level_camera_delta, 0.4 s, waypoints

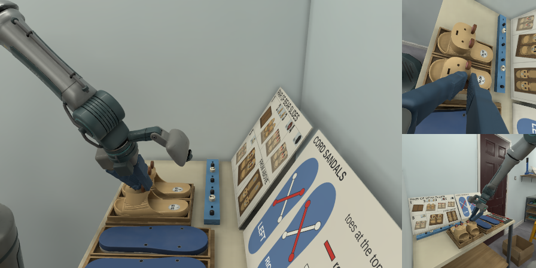R -136 418 810, 25 84 48, 97 -21 -15, 6. Base. Camera 517, 0 34 94, 100 0 0

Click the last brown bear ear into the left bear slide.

R500500500500500500507 B500500500
